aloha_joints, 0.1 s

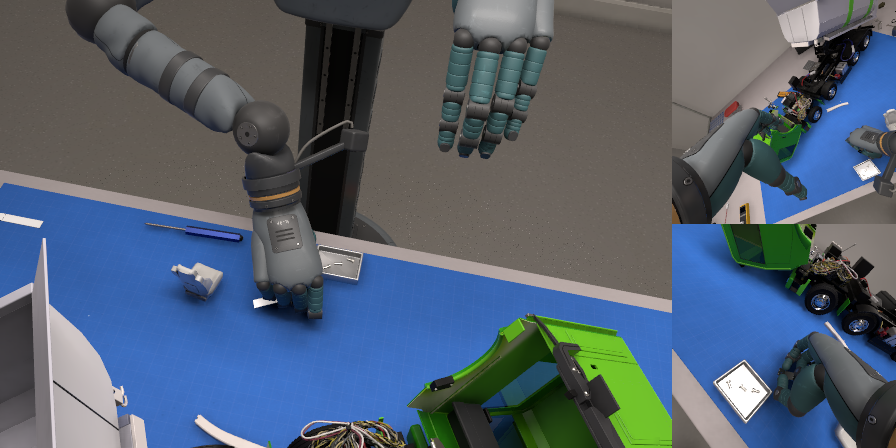R joints 81 19 -93 85 -123 53 -122, 522 55 0, -6 15 -99, 93 37 0, 1, tips 18 34 106, 18 57 108, 7 44 64, -10 41 57, -21 41 52. L joints 120 36 -75 77 82 -99 40, 511 167 338, 0 0 -100, -100 0 0, 96, tips 15 12 123, 21 -106 124, 4 -106 125, -13 -107 122, -28 -104 102. Torso joints 677. Camera 1037 115 747, -65 -5 -76, -18 98 9
[2.086, 0.629, -1.313, 1.351, 1.425, -1.721, 0.698, 1.00, 0.015, 0.012, 0.123, 0.021, -0.106, 0.124, 0.004, -0.106, 0.125, -0.013, -0.107, 0.122, -0.028, -0.104, 0.102, 1.413, 0.323, -1.618, 1.476, -2.146, 0.923, -2.137, 0.01, 0.018, 0.034, 0.106, 0.018, 0.057, 0.108, 0.007, 0.044, 0.064, -0.010, 0.041, 0.057, -0.021, 0.041, 0.052, 0.677]

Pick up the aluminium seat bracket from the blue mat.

[2.086, 0.630, -1.313, 1.352, 1.425, -1.721, 0.699, 1.00, 0.015, 0.012, 0.123, 0.021, -0.106, 0.124, 0.004, -0.106, 0.125, -0.013, -0.107, 0.122, -0.028, -0.104, 0.102, 1.441, 0.332, -1.605, 1.493, -2.118, 0.947, -2.145, 0.00, 0.018, 0.037, 0.105, 0.019, 0.053, 0.107, 0.007, 0.044, 0.065, -0.010, 0.042, 0.057, -0.021, 0.041, 0.052, 0.677]
